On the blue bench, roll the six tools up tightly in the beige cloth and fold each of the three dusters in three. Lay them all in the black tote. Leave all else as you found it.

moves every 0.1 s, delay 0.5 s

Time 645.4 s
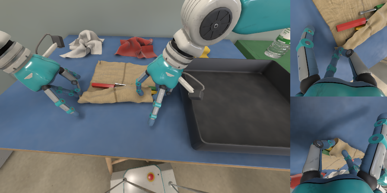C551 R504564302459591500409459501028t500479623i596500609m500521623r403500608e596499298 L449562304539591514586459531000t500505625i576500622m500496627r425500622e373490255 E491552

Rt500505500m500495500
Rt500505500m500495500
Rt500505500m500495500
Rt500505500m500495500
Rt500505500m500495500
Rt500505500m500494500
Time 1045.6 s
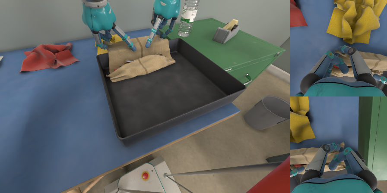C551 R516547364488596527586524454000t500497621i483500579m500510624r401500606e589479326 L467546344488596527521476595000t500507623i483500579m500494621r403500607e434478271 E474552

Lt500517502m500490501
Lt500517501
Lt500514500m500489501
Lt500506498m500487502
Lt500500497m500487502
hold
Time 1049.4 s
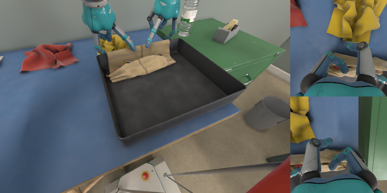C551 R517546364488596527585524454043t500472623i483500579m500528623r401500606e589478326 L467546344488596527521476595043t500528623i483500579m500471624r403500607e434477271 E474552

R500493492510491499500 L505493494506509508500
R500493492510491500500 L506493493506509508500
R499494491510490500500 L507493493506509508500
R499493491510490500500 L506493493506509508500
R500493492509491500500 L506494493505509507500
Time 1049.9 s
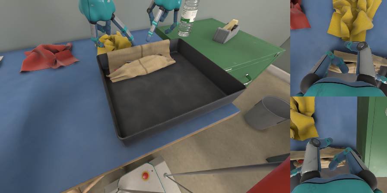C551 R516540363486594532588527461043t500472623i483500579m500528623r401500606e591475326 L468539343486594532527473592043t500528623i483500579m500472623r403500607e431473271 E474552

R500495493508493500500 L505495494504508506500
R500496494506495499500 L504495496504506505500
R500496495504496499500 L503496497503504503500
L502498497
R500498499501499501500
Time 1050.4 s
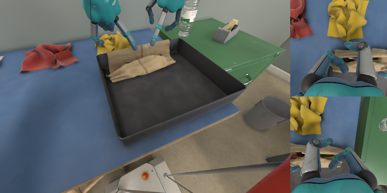C551 R515536359479586547594531485043t500472623i483500579m500528623r401500606e596474325 L471535340478586546549468581043t500528623i483500579m500472623r403500607e429469272 E474552

L500498499500500501500
R500498499500500500500
hold
R500499499 L501499499
R501500497502499500500 L503500497502501501500
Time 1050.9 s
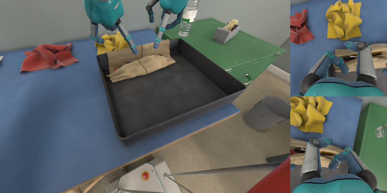C551 R515535357476583551595531493043t500472623i483500579m500528623r401500606e597474324 L472534338477583551555467577043t500528623i483500579m500472623r403500607e429467272 E474552

R501501493505498500500 L505501494503503504500
R502502488508496500500 L508502490505504506500
R502503485510495500500 L510503488506505508500
R501503485511495500500 L510503487506506509500
R501503485511495500500 L509503488507506508500
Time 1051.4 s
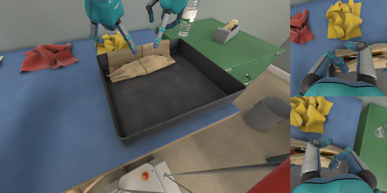C551 R515535357476582551595531494043t500472623i483500579m500528623r401500606e597474324 L473534338477582552556468576043t500528623i483500579m500472623r403500607e429467272 E474552

R501504486510495500500 L509505488506505508500
R501505487509495500500 L508506489505504507500
R501508490506497500500 L506509492503503505500
R502512493 L503513494
R501513497 L501513497500500500500
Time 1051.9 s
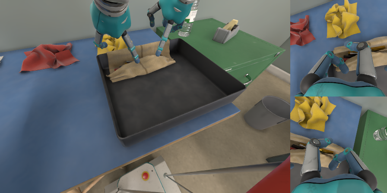C551 R515537350472573562595531507043t500472623i483500579m500528623r401500606e599479322 L477536333471573562567469567043t500528623i483500579m500472623r403500607e433467272 E474552

R500512500 L500511500
R499509502 L499508503
R499505503 L499505503
L499502502
R500500500 L500500500
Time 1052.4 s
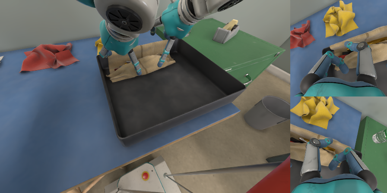C551 R515543345468566568594529516043t500472623i483500579m500528623r401500606e600485321 L480543329469566568573471562043t500528623i483500579m500472623r403500607e437471272 E474552

Lr499500499
Lr498500498
R500498499 Lr497500498
Lr497500497
R500498501 L500499500r496500497
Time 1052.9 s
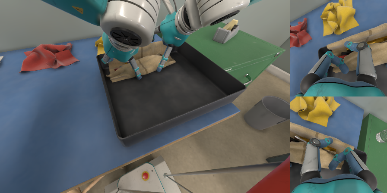C551 R515546346468566568594529516043t500472623i483500579m500528623r401500606e599486320 L479545330469566568573470562043t500528623i483500579m500472623r402500607e438473272 E474552

R499497502 L500498501r497500497
R498496503 L499497503r498500498
R498496504 L498496505r499500500
R498496505 L497496505r501500501
R498496505 L497496505r502500502
R498496504 L498495505r501500501
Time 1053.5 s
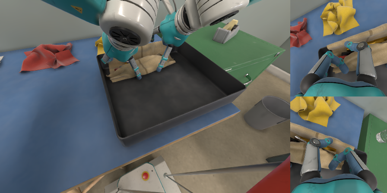C551 R515546347468566568594529516043t500472623i483500579m500528623r401500606e599486321 L479545331469566568573471562043t500528623i483500579m500472623r400500605e438473272 E474552

R497495504 L498495505
R497495504 L497495505r498500498
R498496504 L497495505
R499496504 L498495504r499500499
R499496504 L499496504
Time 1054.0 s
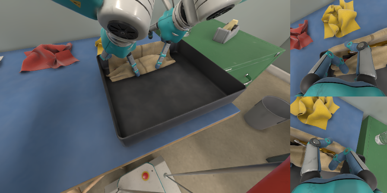C551 R514544350468566568594529515043t500472623i483500579m500528623r401500606e598485321 L478544334469566568573471562043t500528623i483500579m500472623r402500607e437472272 E474552

R499496502 L499497503
R499497501 L499497501
hold
hold
hold
